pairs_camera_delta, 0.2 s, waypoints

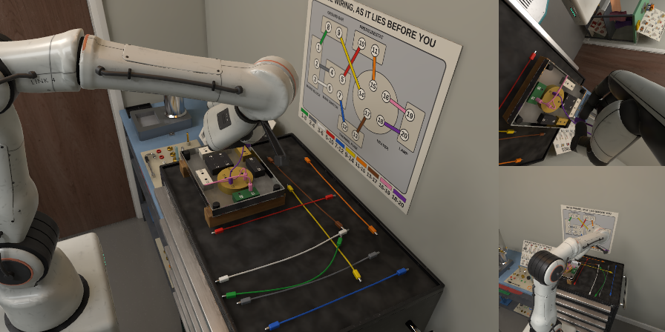R -3 -59 923, 34 6 94, -92 22 32, 0, tips 25 53 154, 26 80 156, 9 64 89, -14 61 80, -31 59 73. Base. Camera 740, 0 -80 -60

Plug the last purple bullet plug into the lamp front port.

position x=-17 y=+31 z=+38 rotation rx=+8.0 ry=-1.7 rz=+10.6 thumb thumb_x=+1 thumb_y=+3 thumb_z=-1 index index_x=+1 index_y=-3 index_z=-2 middle middle_x=+0 middle_y=+0 middle_z=+0 ring ring_x=+0 ring_y=+0 ring_z=-1 little little_x=+1 little_y=+0 little_z=+0 | base forward=+0 left=+0 turn_left=+0.0
